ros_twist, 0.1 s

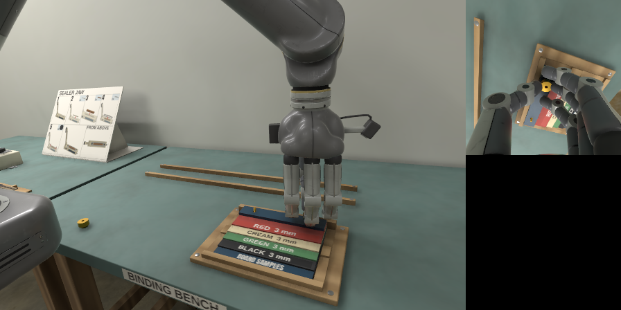R 358 -436 57, 0 0 -100, -98 -20 0, 14, tips 0 -14 174, 30 6 174, 0 23 179, -30 4 174. Base. Camera -72 -487 302, 87 38 -31, 38 -92 -8

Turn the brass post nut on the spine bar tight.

twist: {linear: {x: 0.002, y: -0.009, z: 0.000}, angular: {x: -0.01, y: -0.02, z: -1.63}}
gripper: {position: 0.000}
thumb: {thumb_x: 0.000, thumb_y: 0.000, thumb_z: 0.000}
index: {index_x: 0.000, index_y: 0.000, index_z: 0.000}
middle: {middle_x: 0.000, middle_y: 0.000, middle_z: 0.000}
ring: {ring_x: 0.000, ring_y: 0.000, ring_z: 0.000}
cmd_vel: {linear: {x: 0.000, y: 0.000}, angular: {z: 0.00}}
